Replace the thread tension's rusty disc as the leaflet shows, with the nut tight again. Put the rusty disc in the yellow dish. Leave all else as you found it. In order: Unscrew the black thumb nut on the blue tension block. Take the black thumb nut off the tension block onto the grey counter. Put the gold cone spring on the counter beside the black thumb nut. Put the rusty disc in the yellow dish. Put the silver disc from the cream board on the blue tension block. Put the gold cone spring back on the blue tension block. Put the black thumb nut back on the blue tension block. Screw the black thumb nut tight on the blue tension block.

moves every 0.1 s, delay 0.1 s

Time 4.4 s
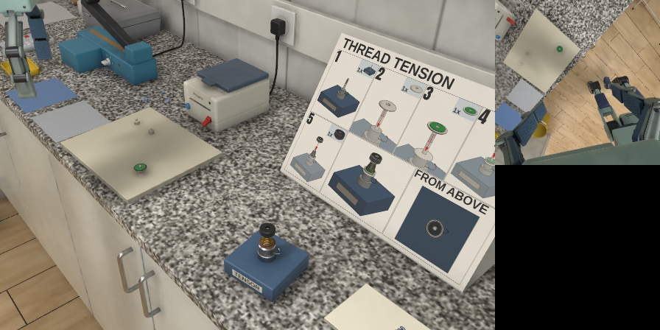C536 R412596442500600500515500401138e362490379

hold
B500501500
B501505500
B502511500
B503517500
B503521500
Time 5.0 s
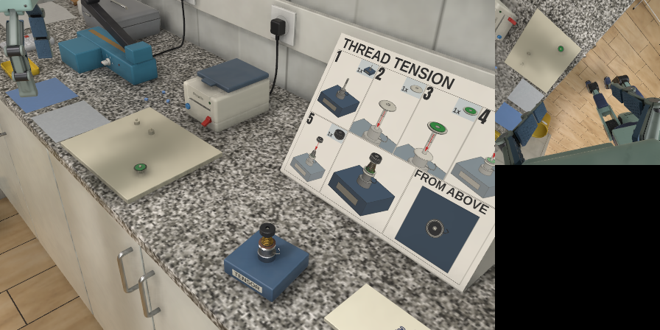C536 R412596444500600501515501401138e362490381

B504525500
B505529500
B505532500
B506534499
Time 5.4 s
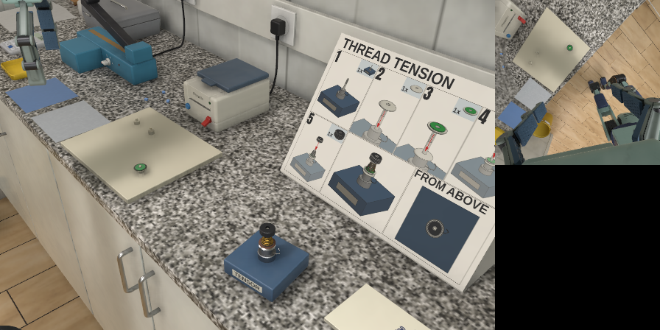C536 R412596457500600501515500401138e362490395

B506536499
B506536500
B506536500
B506536500
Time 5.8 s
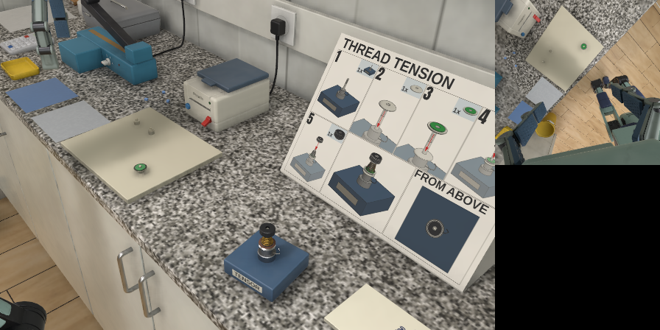C536 R412597470500600500515500401138e362490407

B506534500
B505532500
B505529500
B504525500
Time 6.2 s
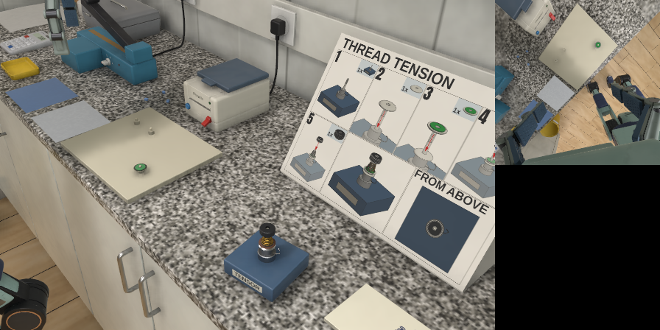C536 R412597486500600500515500401138e362490422

B503520500
B502516499
B502511499
B501505500
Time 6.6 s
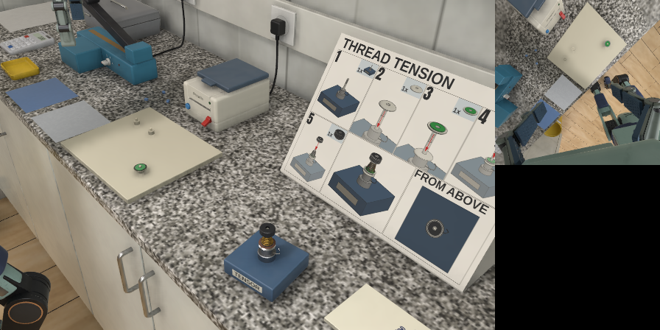C536 R413596495500600500515500401138e362490432

hold
hold
hold
R501500499500501500460
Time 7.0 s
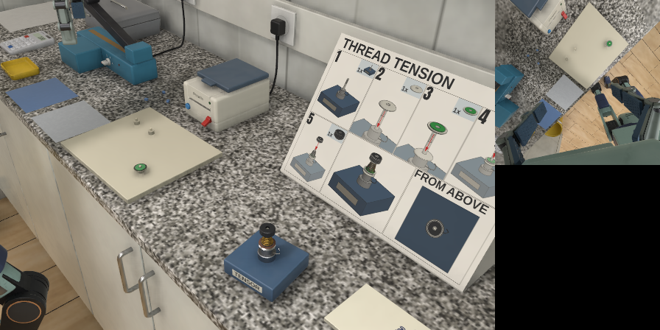C536 R413596496500600500515500401138e362490433

R508502491500504500460
R516504482500509500460
R525506472500513500460
R532508464500516500460
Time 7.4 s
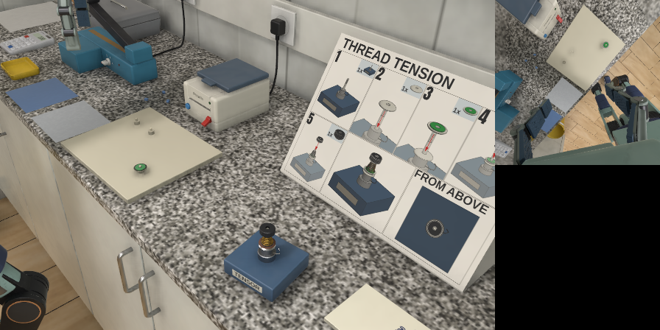C536 R416597492500600500509500400112e363490432

R535509461500518500460
R536509460500518500460
R536508460500518500467
R536509460499518500500
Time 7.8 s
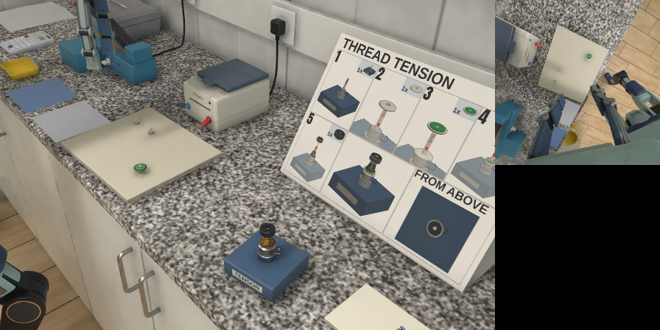C536 R431601476500600501483501401054e367491430

R537509460499518499500
R537509459499518499500
R536508459500518499500
R537509459500518499500
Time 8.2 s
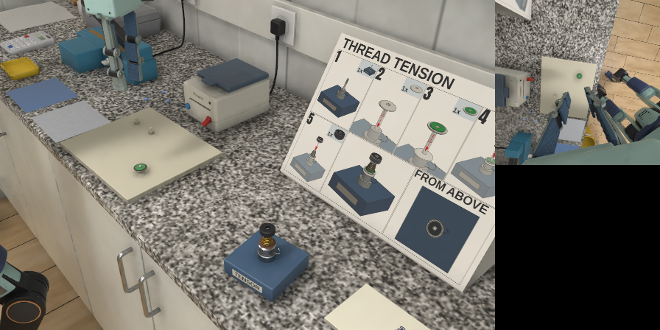C536 R447605458500600500457500410035e375494427

R537509460499517499500
R536509461499517500500
R536508460500518500500
R536508460500518499500
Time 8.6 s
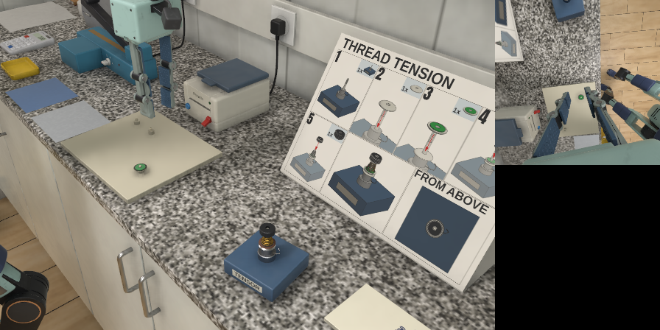C536 R463609441500600500435500424035e386499424

R536509461499517499500
R536509461499517499500
R536509460500518499500
R536509459500518499500
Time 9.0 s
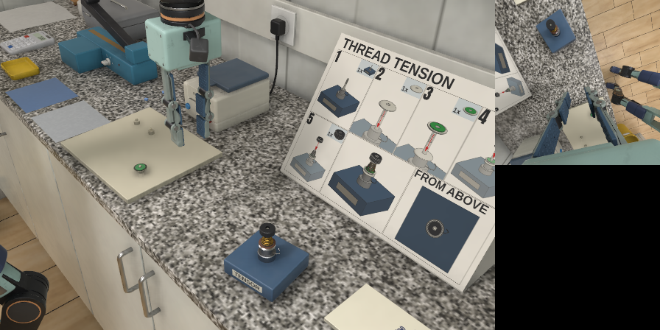C536 R478612423499600500417500444035e398507420

R536509460500517499500e528528484
R537509460499518499500e528532483
R536509460499518499500
R534509463499517499500
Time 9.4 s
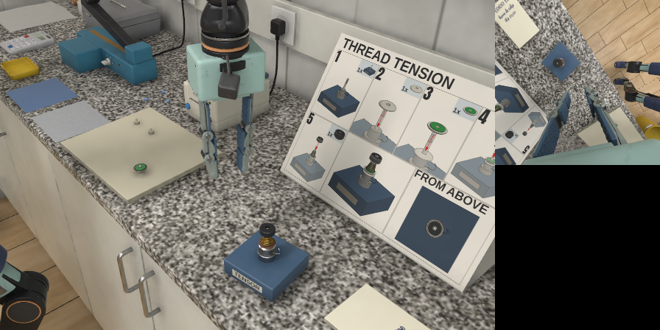C536 R494616405499600500405499469035e411520413

R528507470500515499500
R520505479500511499500
R511502488499506499500
hold
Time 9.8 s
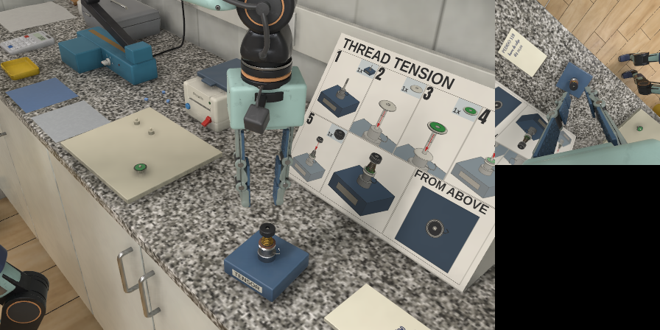C536 R506619392499600500400499490035e421536408

hold
hold
R501509502500508500500
R502519504500516500500
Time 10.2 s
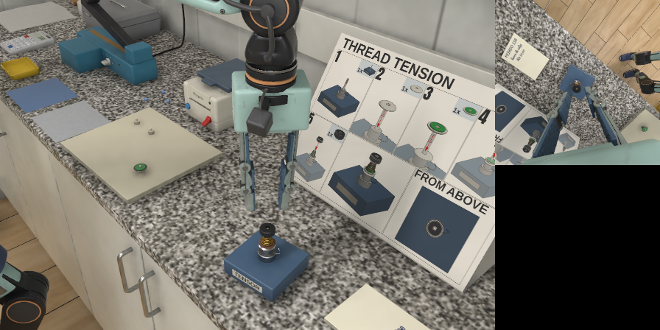C536 R507619391500600500400500492035e421537408

R502528504500519500500
R501529502500519500500
R500523500500518499500
R500515500500517499500
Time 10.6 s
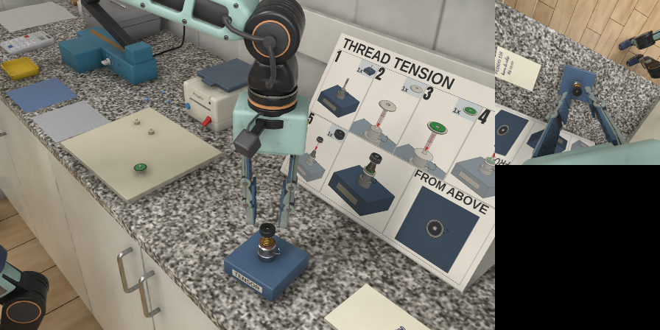C536 R507630393499600500402499518035e424541409

R500507500500511500500
R500503500500504500500
hold
hold
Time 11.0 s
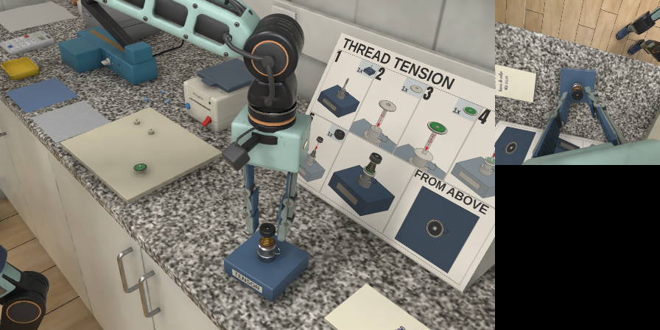C536 R508634393500600500406500534035e424542410

R501499500500495500480
R501500500500487500500
R500500500500472500500
R500500500500457500500
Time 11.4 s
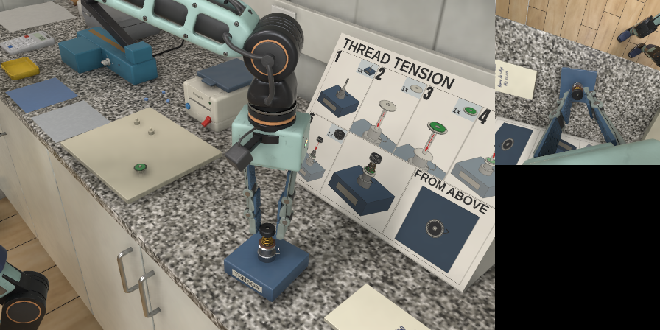C536 R508634393500600500403500526024e424542410

R500500500500449500500
R500500500501449500500
R501500500501447500490
R501500501500448500500
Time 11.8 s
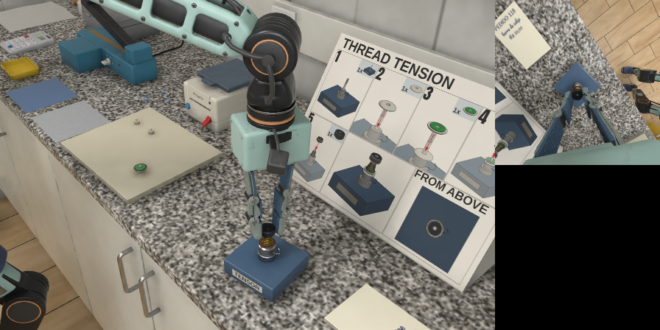C536 R507634393500600500409500458023e423541407

R501500501500449500500
R501500501501449500500
R502500501501448500500
R502500502501448500500
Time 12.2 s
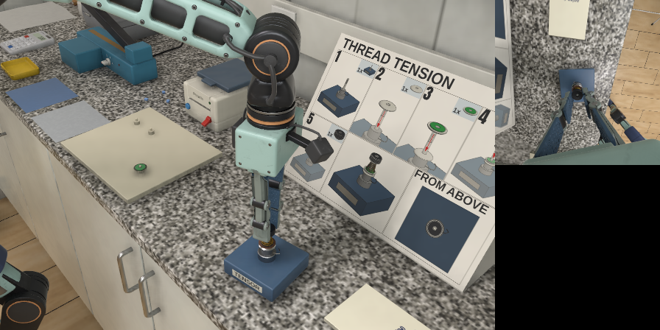C536 R507634392500600500464500407023e423542403

R502500502501448499500
R502500502501448499500
R502500503501448500500
R502500503501449500500
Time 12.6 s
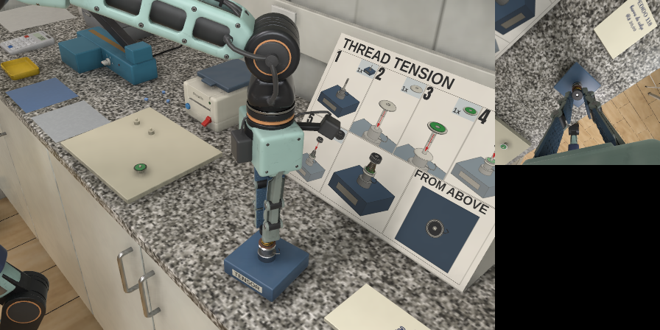C536 R507634392500600499549499413023e422543399

R502499503501448500500
R502499503502448500500e497504489
R501499504502448500500
R501499504501449500500
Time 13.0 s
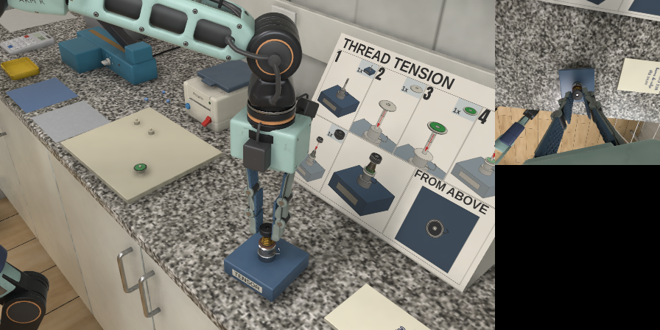C536 R507634392500600499593500463023e422544396

R501499504501448500500
R501499504501448500500
R501499504501448500500
R500499504501449500500
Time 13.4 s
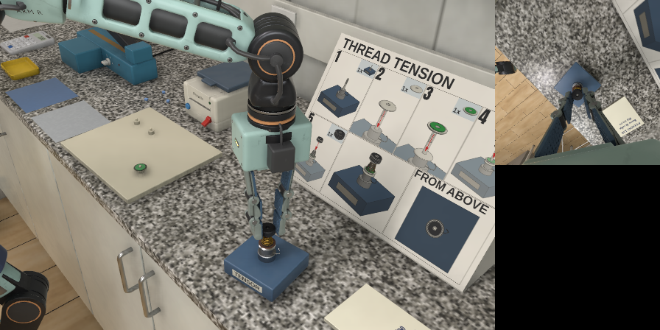C536 R507634392500600499592500539023e421545393

R500499504501448500500
R500499504501451501500
R500499504501470501500
hold
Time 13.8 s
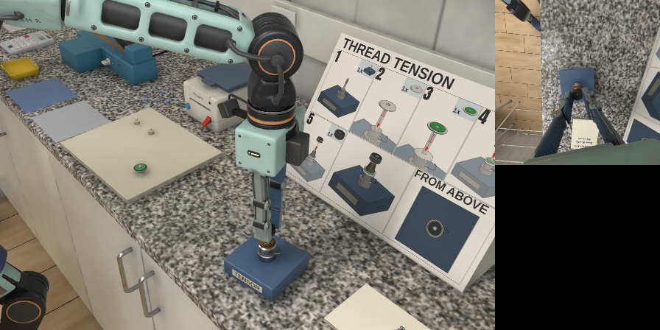C536 R508634392500600499541501591023e421546391

hold
hold
R500500500500500500500
hold
hold
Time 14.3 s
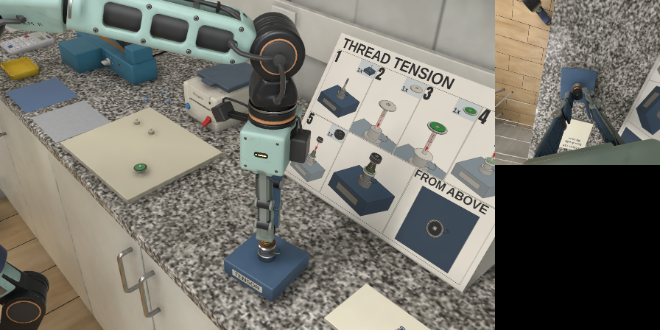C536 R508634392500600499532501595023e421547391

hold
R500499502501505500514
R500499503501513500512
R499500503501530500500
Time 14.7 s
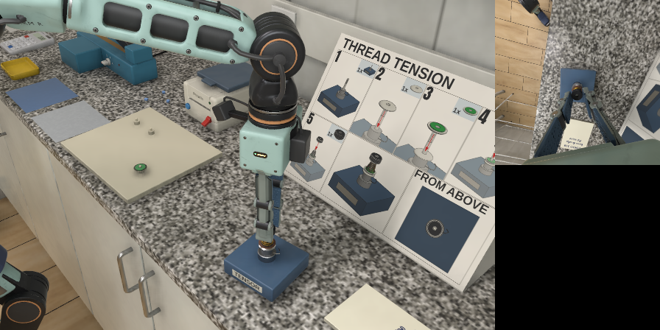C536 R508633392500600500537500593030e421547391

R499501501500545500500
R500500500500553500500
R500499500500554500500
R500500499500553500500
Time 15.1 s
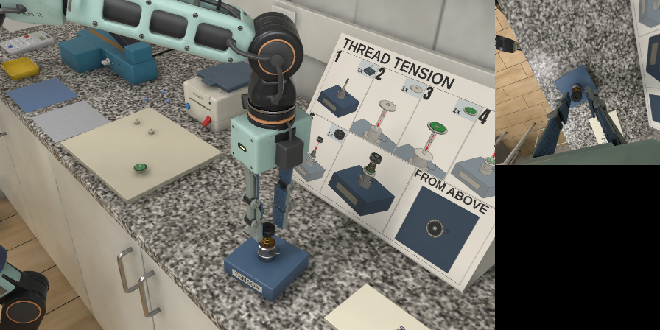C536 R508634393500600500586500551035e421545393

R500500500500555500500
R500500500499553500500
R500500500499554500500
R500500500500553500500
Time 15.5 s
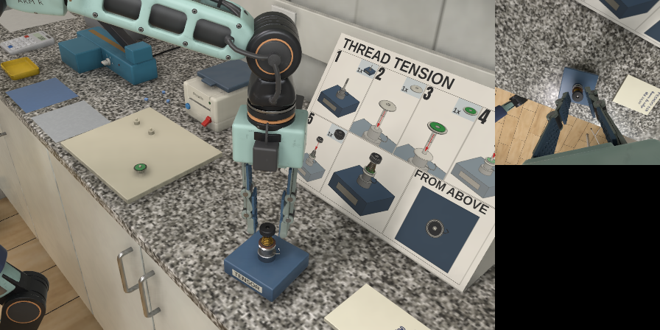C536 R508634393501600500596499473035e422543396

R500500500500554500500
R500500500500555500500e501499505
R500500500500554500500
R499500499500554500500
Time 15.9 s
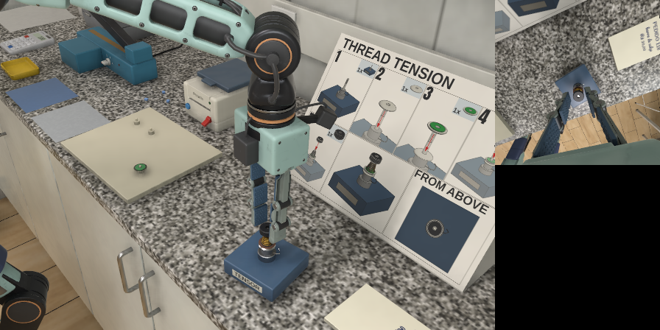C536 R508634393501600500546500411035e422542400

R500500500500554500500
R500500500500554500500
R500500500500554500500
R500499499500555500500
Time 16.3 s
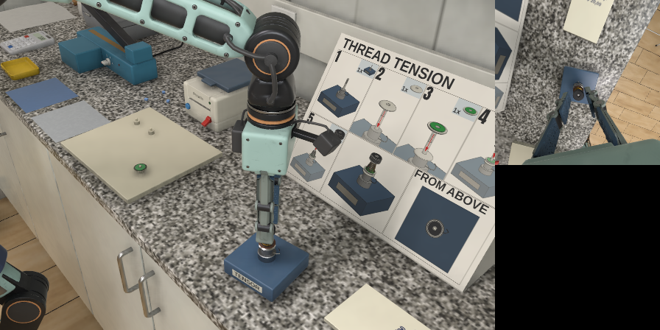C536 R508634393500600500469500405035e423542403

R500500500500554500500
R500500500500553500500
R500500500500554500500
R500500499500555500500
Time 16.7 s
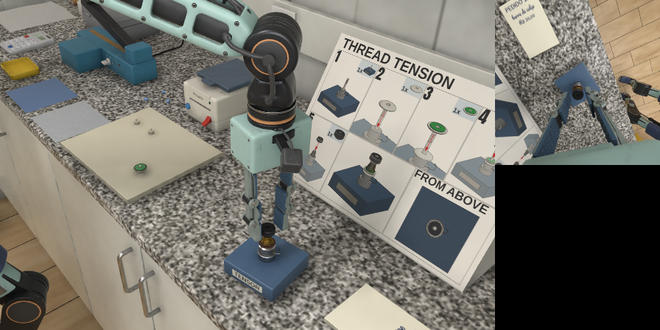C536 R508633393500600500406500466035e424541408

R500500500500554500500
R500500500500554500500
R500500500499554500500
R500500499499554500500
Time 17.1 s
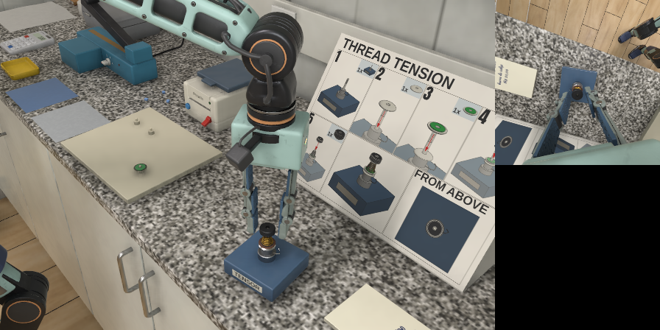C536 R508633393500600500407500536035e424542411

R500500500500554500500
R500500500500554500500
R500500500500550500500e501501504
R500500500500531500500
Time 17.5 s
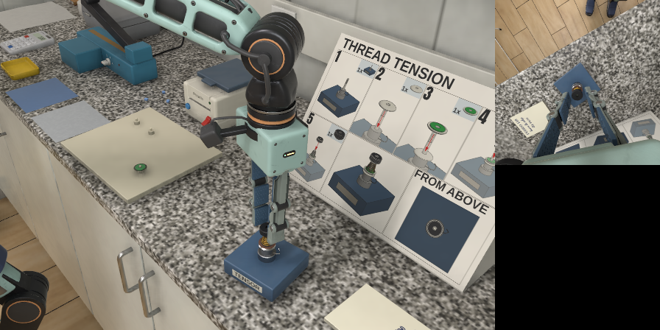C536 R508633393500600500461500592035e425542415

R500500499500512500500
hold
hold
R500500500500495500480
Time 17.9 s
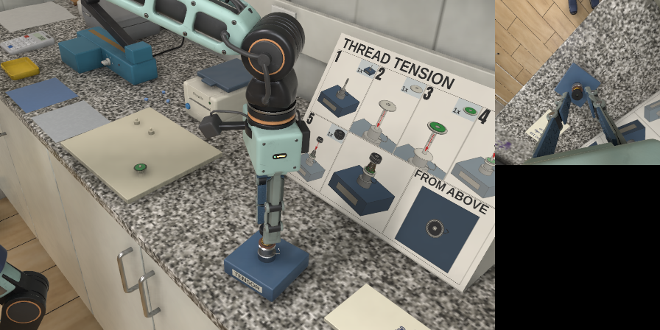C536 R508633393500600500479500598035e425543415

R500500500500487500500
R500500500500471500500
R500500500500455500500
R500500501500447500500
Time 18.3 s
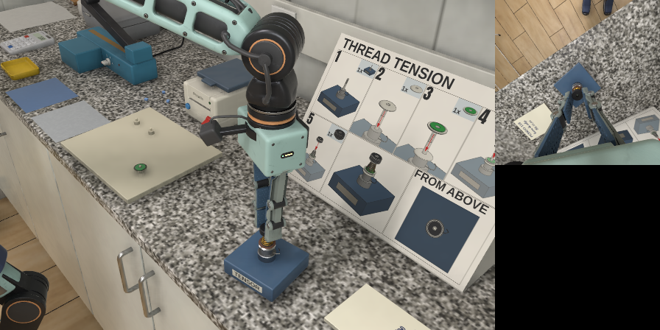C536 R508634393500600500450500586023e425542414

R500500501500447500500
R500500501501446500500
R500500501501445500500
R500500501501445500500
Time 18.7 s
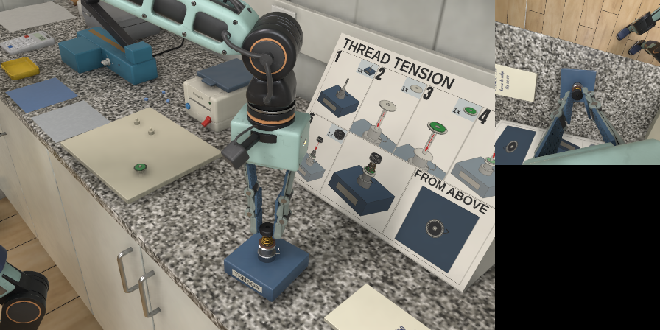C536 R508633393500600500403500524023e424541411

R500500501500446500500
R500500501500446500500
R500500501501446501500
R501500501501447501500
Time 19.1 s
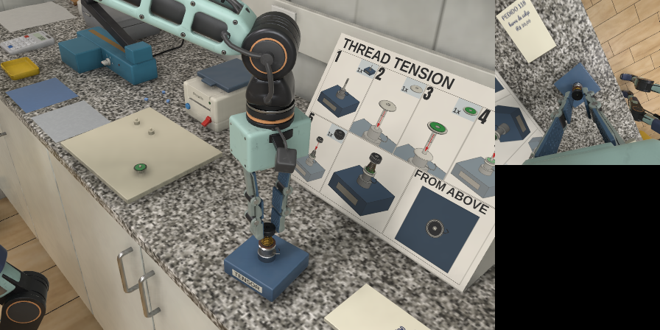C536 R507633392501600499416500446023e423541407

R501500501501447500500
R501500501501446500500
R501500502501446500500
R501500502501447499500
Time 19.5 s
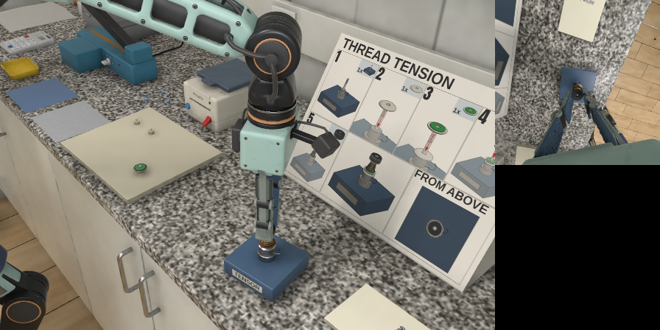C536 R507633392500600500481500402023e423542404

R501500502501447499500
R501500502501446500500
R501500502501445500500
R501500502501447500500
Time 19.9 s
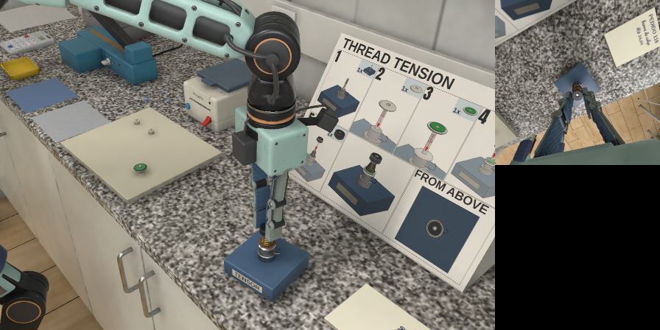C536 R507633392500600500558500419023e422542400

R501500503501447500490
R501500503501446500500
R501500503501446500500e497504489
R501500503501447500500
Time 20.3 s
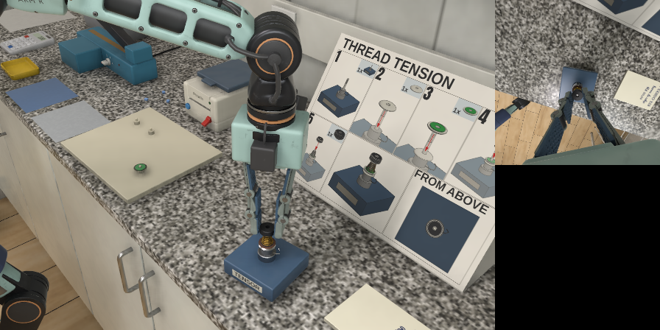C536 R507633392500600499599500486023e422543397

R501500503501446500500
R501500503501446500500
R501499503501446500500
R501499503501446500500
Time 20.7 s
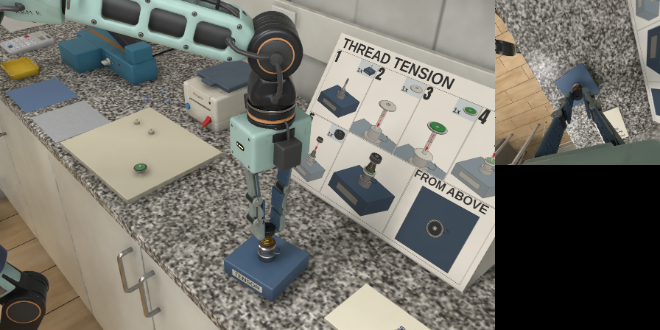C536 R507633392500600499579500562023e421545393

R501499503501451500500
R501499503501469500500
hold
R501499503501498500500
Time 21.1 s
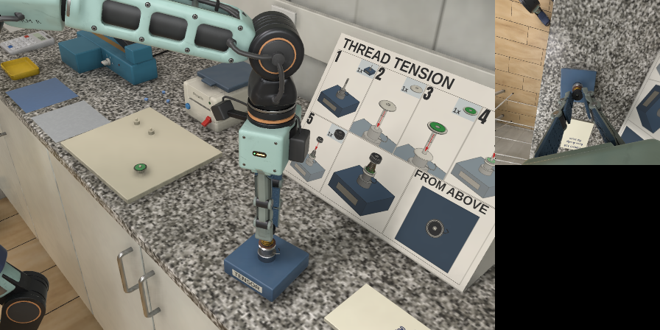C536 R507633392500600499532501595023e421546391

hold
hold
R500500500500500500500
hold
hold
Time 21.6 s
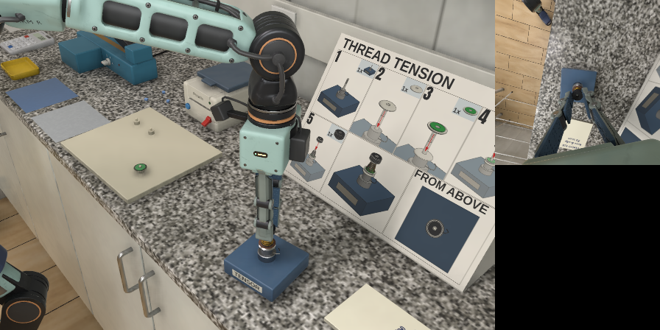C536 R507633392500600499531501595023e421546391

hold
R500500502501506500514
R501500503501514499512
R500500502500530500500
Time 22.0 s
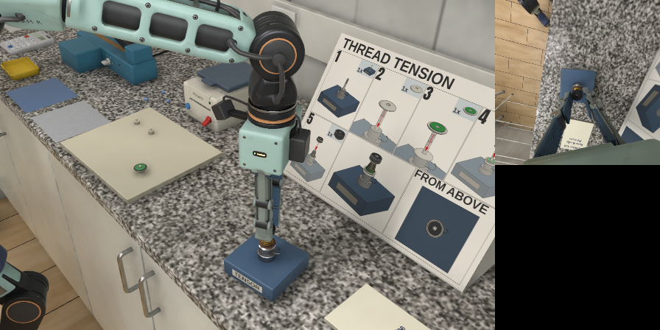C536 R508633392500600500537500593030e421546391

R499500500500545500500
R500500500500552500500
R500499499500553500500
R500500500500554501500
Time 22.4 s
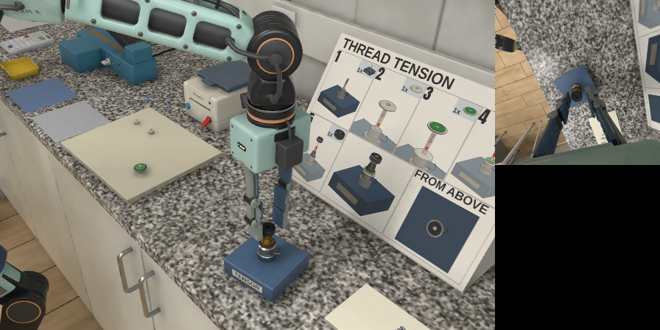C536 R507633393501600500586499550035e421545393

R500500500499554501500
R500500499499554500500
R500500500500555500500
R499500499500554500500
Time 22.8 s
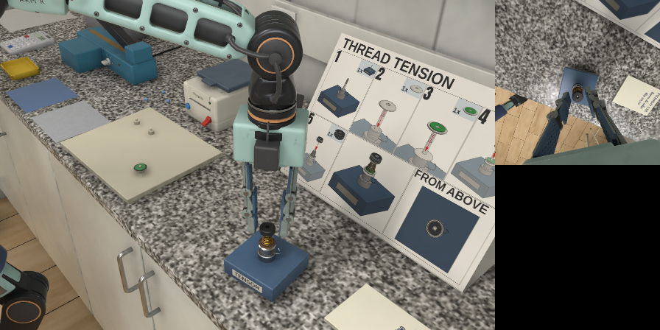C536 R508633393500600500596500473035e422543397

R500501500500554500500
R500500500500553500500
R500500500500554500500e501499504
R500500500500555500500
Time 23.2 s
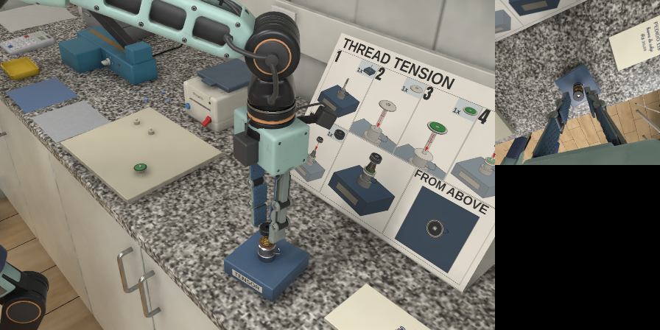C536 R508633393500600500547500412035e422542400

R500500499500554501500
R500500500500554500500
R500500500499554500500
R499500500500554500500
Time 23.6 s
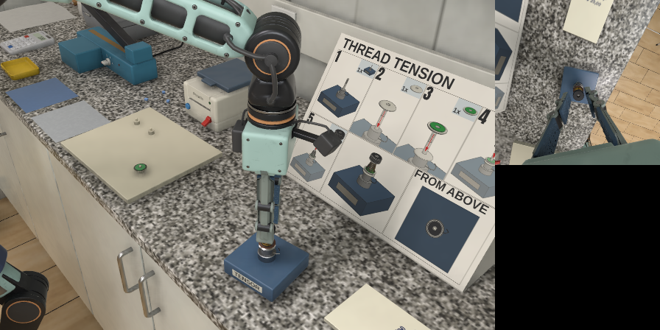C536 R508634393500600500469500405035e423542403

R500500500500554500500
R500500499500554500500
R500500500500554500500
R500500500500554500500
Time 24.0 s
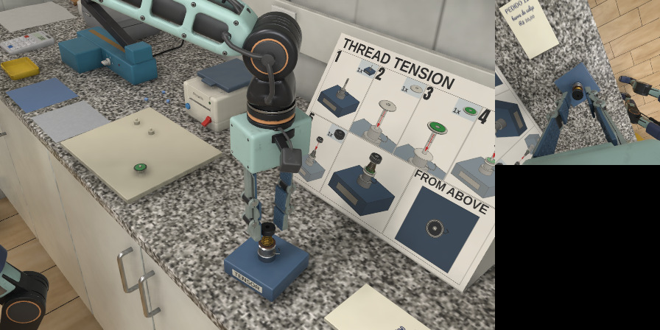C536 R507633393500600500409500458035e423541407

R500500500500553500500
R500501500500554500500
R500501500499554500500
R500500500499553500500
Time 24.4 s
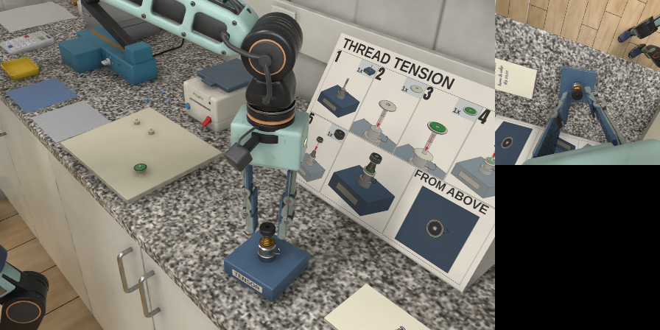C536 R507634393500600500407500537035e424541411

R500499500500553500500
R500500499500553500500
R500500499500551500500
R500500500500532500500
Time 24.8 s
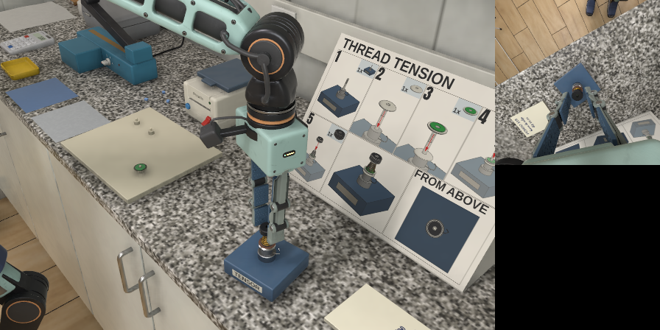C536 R508634393500600500461500592035e425542415

hold
hold
R500501500500500500500
hold
R500500500
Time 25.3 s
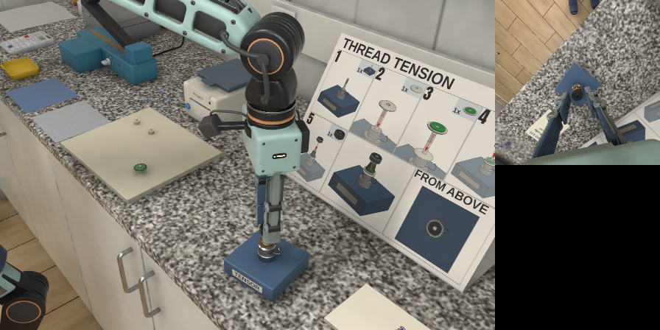C536 R508634393500600500479500598035e425543416

R500500500500499500480
R500500500500495500500
R500500500500488500500
R500499500500471500500
